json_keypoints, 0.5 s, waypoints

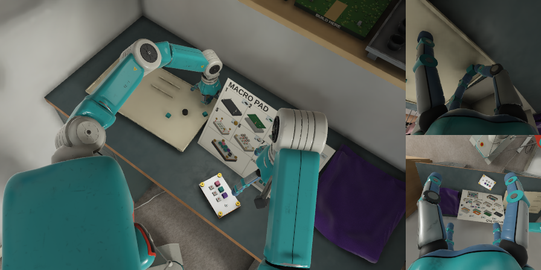R 419 35 559, 0 0 -100, -1 100 0, 126, tips 0 -73 123, 72 0 123, 0 72 123, -72 0 123. L 468 586 56, 3 -5 -100, 78 63 -1, 10, tips 0 12 122, 84 0 118, 0 -12 122, -85 0 117. Base. Camera 194 -184 1245, 15 46 -88, 97 -25 4
{"right": {"points": [419.1, 34.6, 678.9, 419.1, -38.3, 558.9, 418.3, 107.8, 559.0], "thumb": [0.0, -72.6, 123.2], "index": [72.4, 0.0, 123.3], "middle": [0.0, 72.4, 123.3], "ring": [-72.4, 0.0, 123.3]}, "left": {"points": [463.8, 592.1, 175.9, 479.5, 595.5, 56.1, 455.9, 576.5, 56.2], "thumb": [0.0, 11.7, 122.3], "index": [84.1, 0.0, 117.8], "middle": [0.0, -12.0, 122.2], "ring": [-85.2, 0.0, 117.0]}, "base": [0.0, 0.0, 0.000]}

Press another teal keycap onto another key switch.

{"right": {"points": [419.0, 34.8, 678.9, 419.1, -38.2, 558.9, 418.2, 107.9, 559.0]}, "left": {"points": [456.6, 600.3, 181.5, 468.3, 600.3, 61.7, 452.7, 587.7, 61.8], "thumb": [0.0, 1.8, 116.9], "index": [77.3, 0.0, 121.8], "middle": [0.0, 2.1, 114.8], "ring": [-77.8, 0.0, 121.6]}}
